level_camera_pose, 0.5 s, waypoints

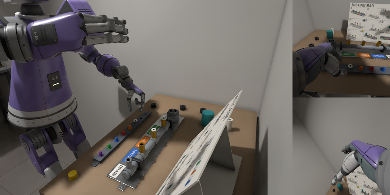R -101 40 424, 51 24 83, 85 -30 -43, 96, tips 15 -12 123, 21 106 124, 4 106 125, -13 107 122. L -72 436 819, -11 82 -57, -98 0 19, 20, tips 15 -22 125, 15 -72 126, 6 -43 74, -10 -41 66. Base. Camera 1356, -2 42 91, 100 4 0
R475510356551524583585470457096t500500500i500500500m500500500r500500500 L482609455489582443402500519020t500500500i500500500m500500500r500500500 B500500500

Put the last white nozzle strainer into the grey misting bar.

L482613449489582444402500519020m499499500
